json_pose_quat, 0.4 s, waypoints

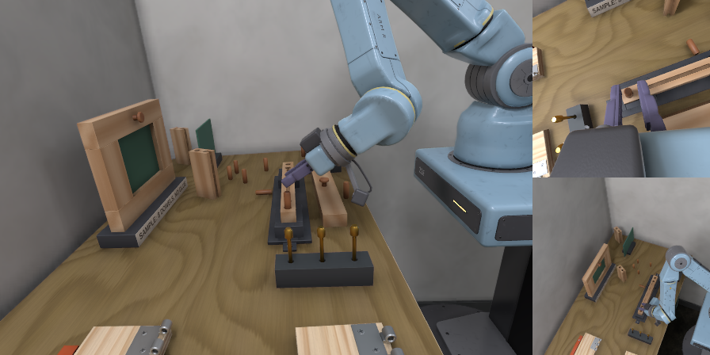R 497 162 115, 79 -16 -59, -19 -98 0, 21. Base. Camera 483 676 328, 10 -92 -37, -99 -7 -9
{"arm": {"position": [0.497, 0.162, 0.115], "rotation": [0.045, 0.887, -0.083, 0.452], "gripper": 0.021}, "base": [0.000, 0.000, 0.000]}

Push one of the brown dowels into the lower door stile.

{"arm": {"position": [0.500, 0.158, 0.116], "rotation": [0.042, 0.938, -0.066, 0.338]}}
